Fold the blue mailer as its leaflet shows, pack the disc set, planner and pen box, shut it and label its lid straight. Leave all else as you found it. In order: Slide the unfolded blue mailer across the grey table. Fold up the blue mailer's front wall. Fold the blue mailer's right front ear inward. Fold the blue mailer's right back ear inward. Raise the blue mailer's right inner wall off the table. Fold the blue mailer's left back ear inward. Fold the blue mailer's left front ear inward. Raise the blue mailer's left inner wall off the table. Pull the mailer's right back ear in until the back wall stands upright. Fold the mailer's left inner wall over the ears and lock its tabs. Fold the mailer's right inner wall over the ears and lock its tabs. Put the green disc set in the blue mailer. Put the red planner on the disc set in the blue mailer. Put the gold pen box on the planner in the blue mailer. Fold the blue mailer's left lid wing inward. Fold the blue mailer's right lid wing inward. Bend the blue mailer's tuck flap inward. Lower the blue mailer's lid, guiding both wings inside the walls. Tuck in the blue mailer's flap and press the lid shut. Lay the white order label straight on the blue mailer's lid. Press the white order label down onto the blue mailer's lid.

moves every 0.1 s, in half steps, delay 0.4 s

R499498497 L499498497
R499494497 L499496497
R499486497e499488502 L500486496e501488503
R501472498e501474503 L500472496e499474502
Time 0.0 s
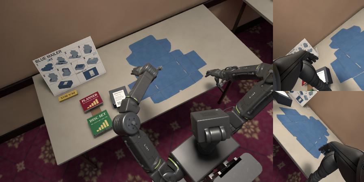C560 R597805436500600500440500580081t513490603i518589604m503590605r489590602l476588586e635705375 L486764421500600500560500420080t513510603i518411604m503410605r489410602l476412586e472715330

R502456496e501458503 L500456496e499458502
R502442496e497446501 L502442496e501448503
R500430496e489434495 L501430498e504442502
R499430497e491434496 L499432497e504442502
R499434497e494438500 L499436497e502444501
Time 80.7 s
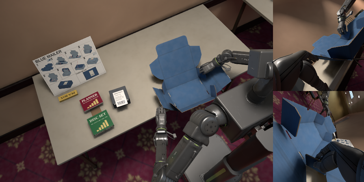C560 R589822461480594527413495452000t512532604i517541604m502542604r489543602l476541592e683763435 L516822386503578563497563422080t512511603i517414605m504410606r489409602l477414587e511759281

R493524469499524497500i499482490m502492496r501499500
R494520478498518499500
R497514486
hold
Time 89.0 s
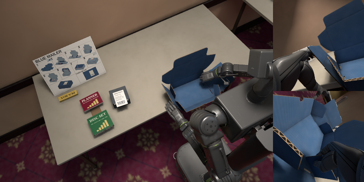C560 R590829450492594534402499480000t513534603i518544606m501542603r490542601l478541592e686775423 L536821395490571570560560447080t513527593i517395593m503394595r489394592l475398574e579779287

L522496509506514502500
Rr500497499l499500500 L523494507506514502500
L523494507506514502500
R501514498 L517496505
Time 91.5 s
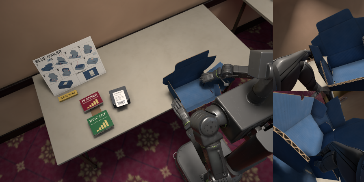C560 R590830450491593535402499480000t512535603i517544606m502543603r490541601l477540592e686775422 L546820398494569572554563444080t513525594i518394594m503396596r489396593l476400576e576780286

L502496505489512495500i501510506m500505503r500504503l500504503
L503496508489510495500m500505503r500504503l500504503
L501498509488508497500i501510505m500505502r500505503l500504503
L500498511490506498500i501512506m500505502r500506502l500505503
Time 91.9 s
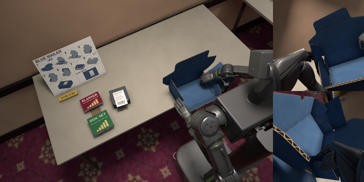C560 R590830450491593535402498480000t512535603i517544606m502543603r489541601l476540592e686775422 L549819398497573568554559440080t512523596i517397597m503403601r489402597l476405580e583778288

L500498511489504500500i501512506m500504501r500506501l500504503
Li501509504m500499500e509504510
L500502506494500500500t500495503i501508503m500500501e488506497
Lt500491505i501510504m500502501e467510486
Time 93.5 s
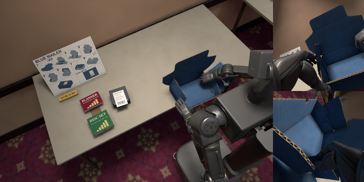C560 R590830450491593535402498480000t512535603i517544606m502543603r489541601l476540592e686775422 L550818400502579562552552432076t513505604i517411604m503421605r489421602l477420590e572780285

L502500512488506502500t499491502i501515500
L502500512488508504500t499493501i501513500m500502500l500503500
L501502513487510505500
L502502516485512505500t499495500i502512500r500501500
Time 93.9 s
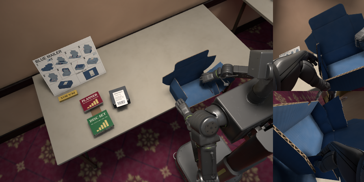C560 R590830450491593535402498480000t512535603i517544606m502543603r490541601l477540592e686775422 L549817400502581559552549430059t514498606i516422605m503429605r489428602l477427592e563782284

L501504520480514507500m500501499l500501500
L499506523472514506500t499495499i502510500m500502499r500502500
L497510527464514503500i502509500l500502500
R502520501 L498512525461514501500t499494499i502508500m500502500r500502500
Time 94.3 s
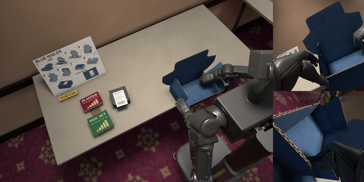C560 R590830450491593535402499480000t512535603i517544606m502543603r490541601l476540592e686775422 L549817401502584554549546426051t514493607i515426605m503432605r489433602l477431592e555784286

L501518520468512500500i502508500m500502500r500502500l500502500
R502516501 L503522514t499492499i502508500m500502500r500502500l500502500
R500504500e499496508 L504524510t500492499i502508500m500502500r500503500l500503500
R499496502 L506524507t500494499m500503500r500503500l500503500
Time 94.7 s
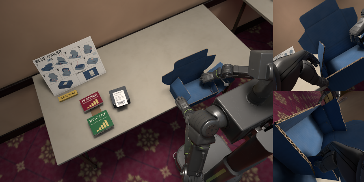C560 R590830450492593535402499480000t512535603i517545606m502543603r490541601l476540592e686775422 L548816403502590543544537418048t514493606i515431605m503434604r489434602l477433592e545787291

R497494501 L507522505t500498499i501508500m500503500r500505500l500505500
L511524505t500498499i501510500m500506501r500508500l500508500
L514526503t500500499i501508500m500505501
L514528503t500500499i501507500
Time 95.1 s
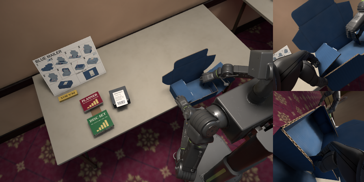C560 R590830450492593535402499480000t512535603i517545606m502543603r489541602l476540592e686775422 L549818405503594533540529413041t513489605i516434605m503436604r489437602l477436592e539789297

L512528503t500501500
hold
Li501505500
Lt501500500
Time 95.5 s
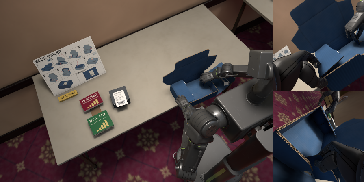C560 R590829450492594534402499480000t513535603i517545606m502542603r490540601l477540592e686775423 L549818405503594534540530414040t512490604i516436605m503438604r489445602l477443592e539789297

hold
Lt500501500
R499502502 Li502504501
R499504502
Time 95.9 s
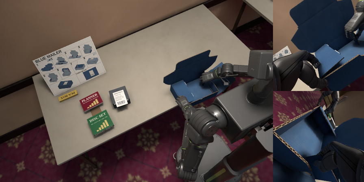C560 R590829450492594534402499480000t513535603i517545606m502542603r490540601l477540592e686775423 L550818405503594535540531414041t512492605i516437605m503439603r490446602l477444592e540789297

R500508500
R500514500
R501518498 L509526504i501504500m501503501
R501520498 L510522506489506500500i501501500m501500502r500495501l500495501
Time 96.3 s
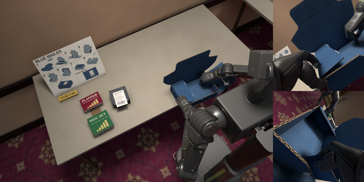C560 R590829450492594534402499480000t513535603i517545606m502542603r490540601l477540592e686775423 L550818405503594535540531414043t512493604i516436605m503438604r490446602l477444592e540790297

R502520496t503530483i499479489m502493497 L512514507486512503500t500499500i501497500m501496501r500489501l500488501
L514508512484522508500t500501500i502493500m501491501r500484500l499483500
Rt505530482r501498499 L517504518483532510500i502493500m501490501r500489500l500487499
L515508517486540514500t501502500i502494500m501491502r500491499
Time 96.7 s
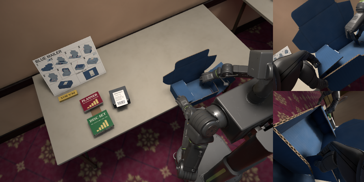C560 R590830450492594534402499480000t513535603i517545606m502542603r490540601l477540592e686775423 L550818405502594535540531414045t512493604i516435606m502436604r490446602l477444592e540790297

L513512512488544513500t501502500i502496500m502492502r500494500l501497499e416486537
L511518509489548511500i501497500m502493502l500498499e412480535
L511524509486548507500t501502500i501496499m502493501r500496500l500497499
L511530509483548504500t501502500m502495501l500497499
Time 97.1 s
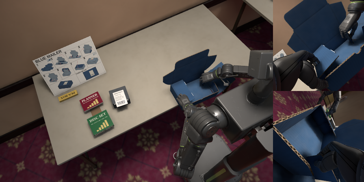C560 R590830450491593535402498480000t512535603i517545606m504543603r490540601l477540592e686775422 L551818406501596528529527408054t512495604i517427605m502429604r489430602l476426592e537790300

L510534508480548502500t501504500i500498500m502495501r500496500l500495498
L506536507478546502500i499499501r500497500
L500538504475546503500t500504500i499498500r501497501l499496498
L496538500474544505500t499503500i499497500m499500500r500498501l499495498
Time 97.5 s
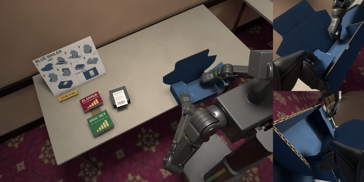C560 R590830450492593535402498480000t512535603i517545606m505543603r490540601l477540592e686775422 L553819407501597524504524403064t513498604i518422605m503420604r489424602l477424591e524788305

L488534497476544505500t499500500i500499500m499503500r500502501l499497499
L483528495481544505500r500505501
L478520495486546503500t500499500i500505500r500506501l500503501
L476514501491548501500t499497501i500502501r500503501l500501500
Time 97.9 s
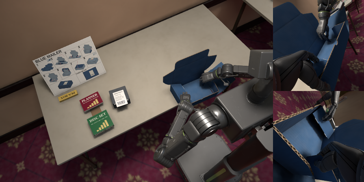C560 R590830450491593535402498480000t512535603i517545606m505543603r490540601l477540592e686775422 L555824408503599512476512404073t513503604i518419605m504416605r490414601l477420590e511784316

L475510507494548500500t500490501i500504501m500502500r500503501l500499500
L476508512496548500500l500504502
L478506517496548500500t500493500i500503500
L479506519495548502500t500496500i500502500m500502500l500498499
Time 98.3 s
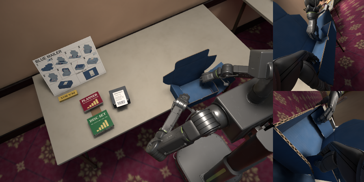C560 R590830450491593535402498480000t512535603i517545606m505543603r490540601l477540592e686775422 L553827407501600504456504410070t513502604i518421605m504419605r489415601l477419589e505780321

L481504520495548502500t500497500i500502500m499502500r500501500l499500500
L481504520497548501500t500497500i500503500m499503500l500501500
L481504520498548499500m499503500
L481506520501548498500t500498499i499503499r500501500l500501500
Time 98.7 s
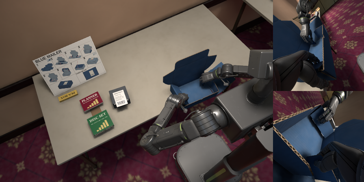C560 R590830450491593535402498480000t512535603i517545606m505543603r490540601l477540592e686775422 L550828409501600502434502425058t513493605i518424606m504420605r490417602l477422591e498774327

L483506519501544498500t500497499i499504499m500503500l499500500
L488508514502530496500t500497499i499505499m500504500
L492512510501516498500t500496500i499506500m500505500r500501500l499499500
L496518505498506506500t500496500i499507500m500505500
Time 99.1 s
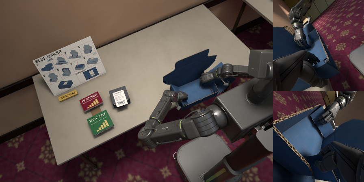C560 R590830450491593535402498480000t512535603i517545606m505543603r490540601l477540592e686775422 L548829411501600500416501445053t513490605i518425606m504423605r490418602l478425592e495772335

L497524503495502513500t500496500i499507500m500505500r500501500
L497528503492500518500t500496499i500506500m500504500r500501500
L497530501493498517500t500496499i500505500m500504500
L496522500495498513500t500496500i500505500m500503500r500501500
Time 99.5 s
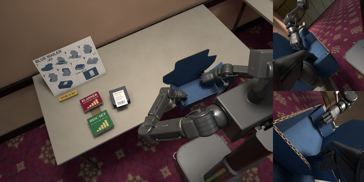C560 R590830450491593535402498480000t512535603i517545606m505543603r490540601l477540592e686775422 L546830413502600500409502460045t513486604i518428605m504427605r490419602l477426592e495771340

Lt500497500i500505500m500503500
L496506498t500497500i500504500m500503500r500501500
R503516497 L496504498t500496499i500505500m500504500r500501500
R501504498 L494504498t500494499i500505500r500502500
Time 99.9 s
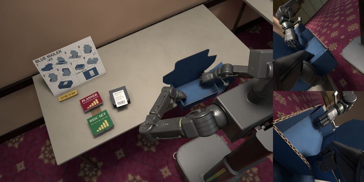C560 R590830450491593535402498480000t513535603i517545606m505543603r490540601l477540592e686775422 L546834414494600497409493460035t513481604i518434605m504432605r490420602l477425592e496772343

R500496500 Lt500494499i500506500m500503500
R500496500 Lt500494499i500506499m500503499r500502500
R500496500 Lt500493498i500507498m500504499r500502500
Lt500493498i499506498m500504499r500502500
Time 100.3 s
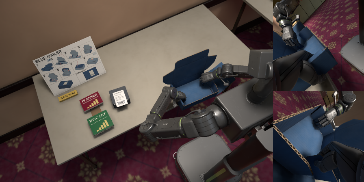C560 R590830450492593534402498480000t513535603i517545606m505543603r490540601l477540592e686775422 L545835414492600496409491460027t514477603i518438605m504436605r490421602l477425592e497773343

Lt500492498i499506499m500504500r500502500
Lt500492498r500503500
Lt500491497i500506499m500502500
Lt501489496i500506498m500502499r500503500
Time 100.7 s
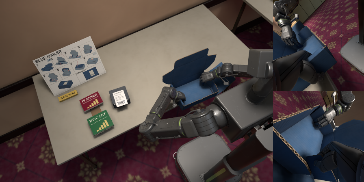C560 R590829450492594534402499480000t513535603i517545606m505543604r490540601l477540592e686775423 L545835413492600495409491460017t514472602i518444604m504441604r490423602l477425592e496773343

Lt501487495i500507498m500503499r500503500
Lt501489497i500506499
Lt500496499i500502500m500500501r500499500
L500498500t500501500i500499500m500498500r500497500
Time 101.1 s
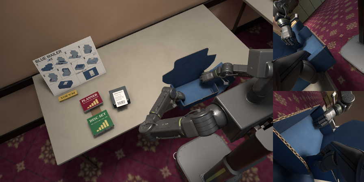C560 R590829450492594534402499480000t513535603i517545606m505543604r490540601l477540592e686775423 L544835413492600495409491460012t513470602i517446604m504444604r490426602l477425592e496773343

L498498499t500502500i500498500m500498500l500499500
L496500500501502498500r500499500l500501500
L492500499r500502500l499500500
L492500499500502500500r500504500l499500500
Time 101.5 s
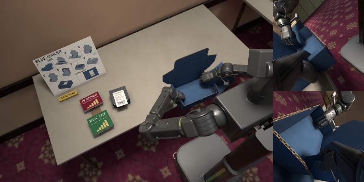C560 R590829450492594534402499480000t513535603i517545606m505543604r490540601l477540592e686775423 L545835413492600496409491460012t513471603i518446605m504445604r490427602l477425592e496773343

Li500502499r500505500l500502500
Rt503529483i499480490 Lt499504501i500498500m500498501r499502500l500499499
L501500498t499502502r499505500l500501499
L503500499i500498501r500505500l500499499
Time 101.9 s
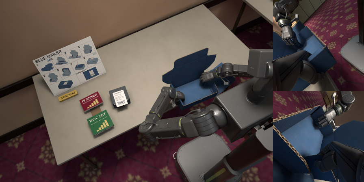C560 R590829450492594534402499480000t513535603i517545606m505543604r490540601l477540592e686775422 L544835414493600496409492460016t513472603i518443605m504443604r490427602l477427592e496772343

L504500500t500499501i500498501r500505500l499499499
Lt500496500r500505500l499498498
L504500500t501496499i500503500r500507500l499500498
Lt502483494i499510498m500505499r500510500l499506498
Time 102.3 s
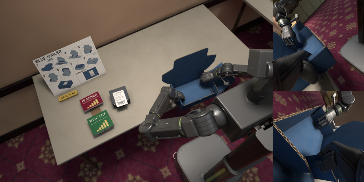C560 R590829450492594534402499480000t513535603i517545606m505543604r490541601l477540592e686775422 L544835414492600496408491461021t512475604i518441605m504441605r489432602l478431593e496772343

Lt503472486i499517494m500509497l500511499
L502500501t504469483i499518494m500509497r500504500l500511500
Lt503472484i500515495m500507498r500502500
Li500512496m500504499r500502500l500505500
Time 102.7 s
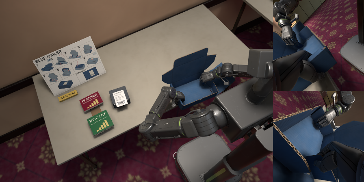C560 R590829450492594534402499480000t513535603i517545606m505543604r490541601l477540592e686775423 L544835414492600496408491461019t513472604i518441606m504441605r489440602l477432592e496772343

Lt503473485i500513495m500504499r500503500l500504500
hold
Rt501524488i499483492m500493497
R500500496t500510497i500493498m500497499r500499500 Lm500505498r501505498
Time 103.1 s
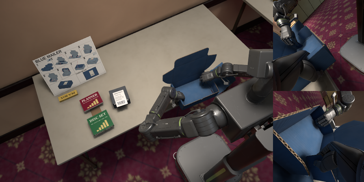C560 R590829450492594534402499480000t514535603i517545606m505543604r491540601l477540592e686775423 L544836414491600496408490461004t514466602i518449604m504448603r489446602l477444592e496772343

R499498497t500499500i500501500m500501500r500501500 Lt502473484
R501498498l500502500 Li499512495
R501498498t500502499i500499500m500500499r500500499l500501500
R502488494t500502499i500500499m500500499r500501500
R503476488t501499499i500503499m500503500r500504500l500503500
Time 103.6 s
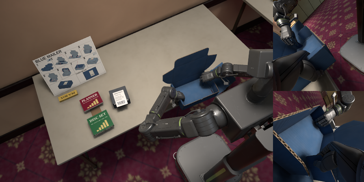C560 R590829450492594534402499480000t513534604i517546606m505543604r490540601l477540592e686775423 L544835414491600496408490461004t514466603i518449604m504449603r490448602l477447592e496772343

R503456482t500491500i500512500m500510501r500513501l499513501
R507436477t500483500i500517499m499516501r500516501l499521500
R523422481498502504500t500480501i500517499m499519501r500518501l500521500e535462510 Lt501473485i499516494m500507497r500503499
R543414490495502507500t500481501i500516500m499519501r499517501l501519500 Lt501474485l500501500
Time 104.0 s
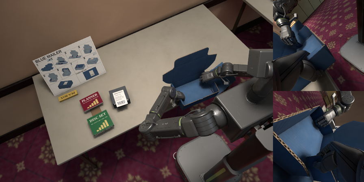C560 R590828450492594533402499480002t513531603i517547606m505544603r490542601l477541592e686774423 L544835414491600496408491461004t514465603i518449604m504448603r490448602l477447592e496772343

R567414506491506511500t500484501i500514501m499517501r499519500l500517499 L497498501
R584418517488508514500t500491500i500509500l500511498 L492498508
R596422524487508516500r500508500 L484498517500498500500
R600422530486508518500t500499500l500502499 L476500527500496500500
